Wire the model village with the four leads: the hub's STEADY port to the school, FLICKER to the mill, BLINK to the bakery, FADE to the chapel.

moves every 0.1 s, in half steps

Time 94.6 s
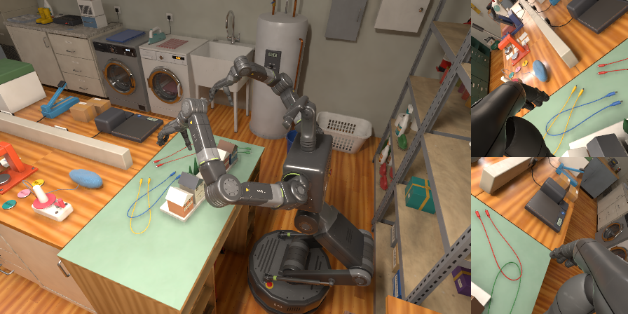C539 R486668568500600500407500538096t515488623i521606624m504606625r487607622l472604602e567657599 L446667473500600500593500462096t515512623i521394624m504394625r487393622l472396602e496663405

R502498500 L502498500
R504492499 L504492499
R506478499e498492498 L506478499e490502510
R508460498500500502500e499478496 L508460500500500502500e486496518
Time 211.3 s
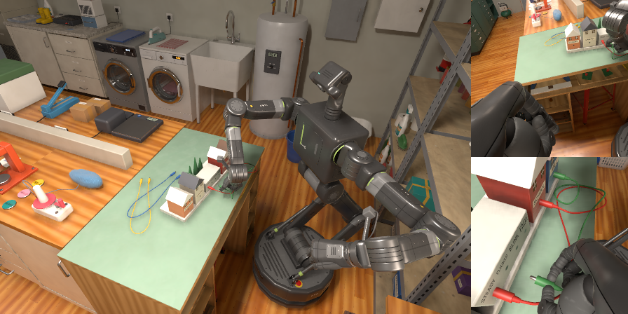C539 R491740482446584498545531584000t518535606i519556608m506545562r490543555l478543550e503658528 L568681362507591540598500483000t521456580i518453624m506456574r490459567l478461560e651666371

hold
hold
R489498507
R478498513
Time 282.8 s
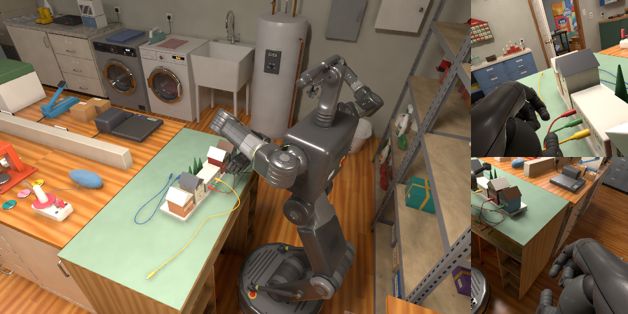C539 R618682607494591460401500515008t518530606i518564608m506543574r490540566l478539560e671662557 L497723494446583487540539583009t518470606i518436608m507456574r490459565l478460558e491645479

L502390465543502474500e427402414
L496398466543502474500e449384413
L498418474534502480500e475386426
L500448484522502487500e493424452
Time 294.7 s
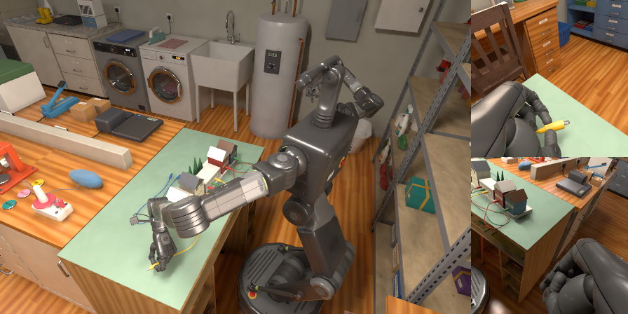C539 R611682602494593463400497509000t521544580i518546624m506544574r490540566l477539560e672663556 L435739382464589471435498576001t517465606i519444608m507455563r489457556l478458551e474652369

R415508431512476509500e503512493 L563468551508558506500i501507497
R409508424512474509500e498512498 L566472563509560504500t502492496i502508496
R405508423512472509500i500502501e492502508 L567480577509560502500t502490496i502509495
R403510426512472509500e491494512 L565488588509556502500t502489495i502510494
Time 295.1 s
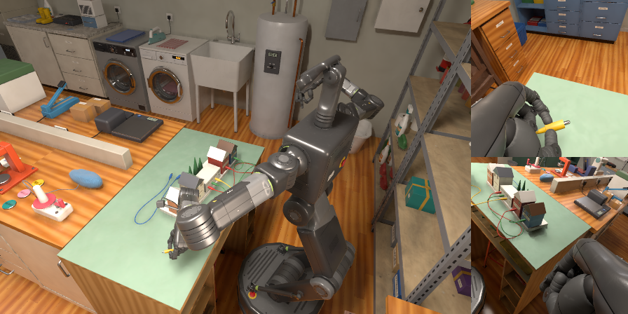C539 R596684589495595469401492492000t521544580i518546624m506544574r490540566l477539560e671664556 L446733392454588491466492594001t518465606i519445608m507455563r489457556l478458551e481651360

R402510428515474511500 L564494594508554500500t501488494i501512493
R403508426515474511500 L561498595508552500500t501486493i502513492
R405508423513474511500 L556502594508550500500t502486492i502514491
R405508423513472511500 L548508592508546498500
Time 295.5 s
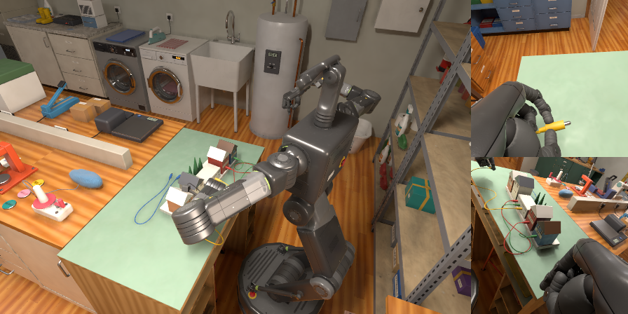C539 R575686572493598479405487470000t521544580i518548625m506544574r490540566l477539560e667658561 L460732414454587516508485599000t517465606i520444608m507455563r489457556l478458551e476652366

R405510425513474511500 L538512588506542499500t502490495i501510494r500500499
R403510426511472514500 L531516583506540499500t501494497i501506496
R403510426509474514500 L525520574506534499500
R405510425507474515500 L519520563505528497500
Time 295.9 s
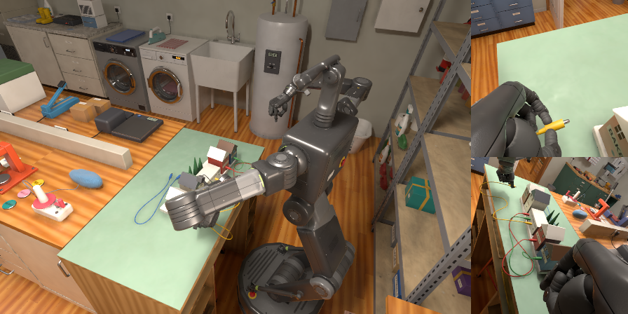C539 R556688558489598485414483452000t521544580i518548625m506544574r490540566l477539560e656646571 L468735432461587531534482592001t518465606i519444608m507455563r490457556l478458551e469656379

R407510425506474517500 L512520553503522497500
R407510427504472520500 L506516537502516500500
R405510425504472520500 L503512524502510500500
R405510425506472519500 L503504512
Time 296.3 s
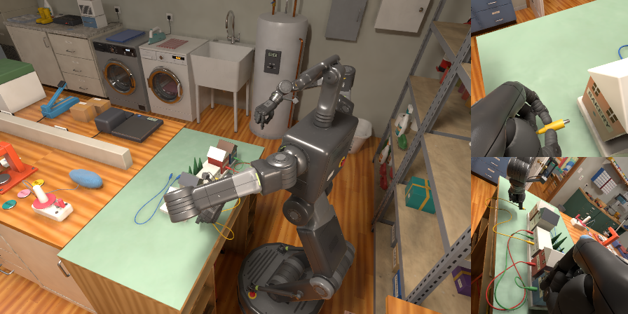C539 R537691543481597486427476435000t521544580i518548625m506544574r490540566l477539560e636636579 L470739441466586537545480587001t518465606i519444608m507455563r490457556l478458551e466658387

R405508425506474517500 L501500504502502500500
R407508425504474518500
R407510425504474520500
R407510427504474520500
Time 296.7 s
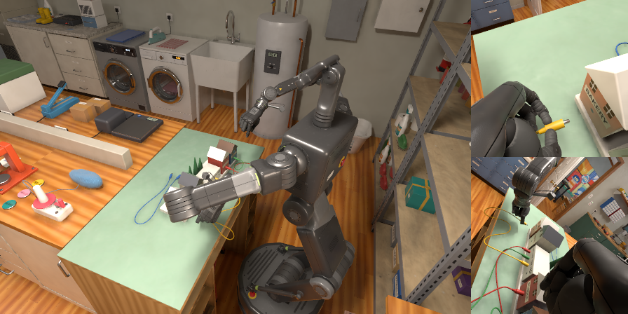C539 R518693528473595485444472422000t521544580i518548625m506544574r490540566l477539560e611634583 L470739441467586538546479586001t518465606i519444608m507455563r490457556l478458551e466659387

R405508427504474518500
R405508425504474518500
R405506427504476516500
R408504429501480514500
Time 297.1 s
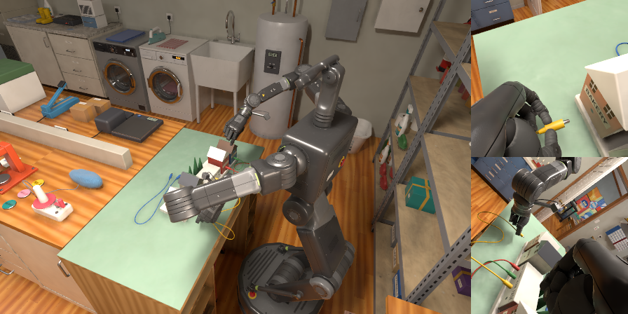C539 R498695513466592482462469413000t521544580i518548625m506544574r490540566l477539560e587638580 L470739441467586538546479587001t518465606i519444608m507455563r490457556l478458551e466659387

R408500429501484512500
R410500428498488511500 L502498500
R410498428498488511500
R419506432500490508500
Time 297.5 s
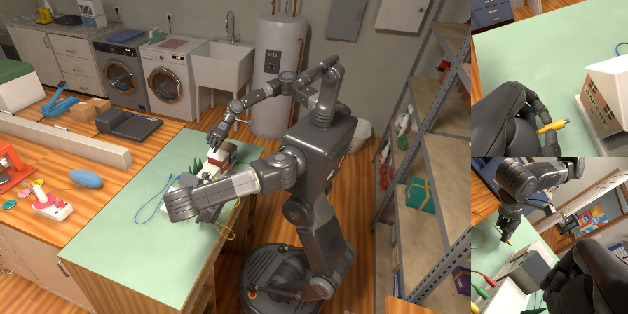C539 R482695500462590479472467410000t521544580i518548625m506544574r490540566l477539560e566644571 L470739441467586538546479587001t518465606i519444608m507455563r490457556l478458551e466659387

R432518444500492508500
R452536462499494506500
R472556478
R488564491
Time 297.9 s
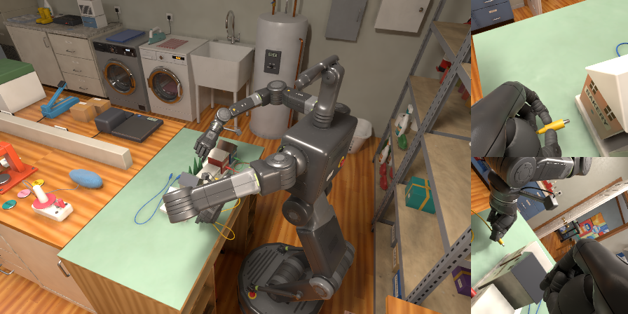C539 R468702489460589476479466409000t521544580i518548625m506544574r490540566l477539560e555652562 L470739441467586538546479586001t518465606i519444608m507455563r490457556l478458551e466659387

R497566497500500502500
R502556500
R504538501
R504520501
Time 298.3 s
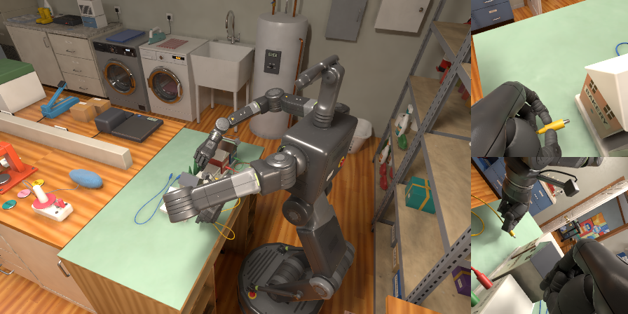C539 R467714489460588476479466408000t521544580i518548625m506544574r490540566l477539560e555661560 L470739441467586538546479586001t518465606i519444608m507455563r490457556l478458551e466659387

hold
R502500500
hold
hold
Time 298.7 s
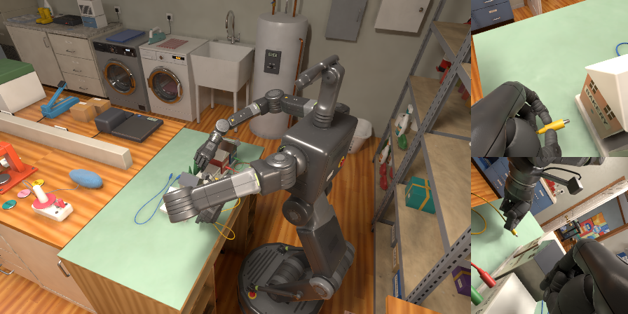C539 R467715489460588476479466408000t521544580i518548625m506544574r490540566l477539560e555661560 L470739441467586538546479586001t518465606i519444608m507455563r490457556l478458551e466659387

hold
hold
R504496501
R508496500 L506496501
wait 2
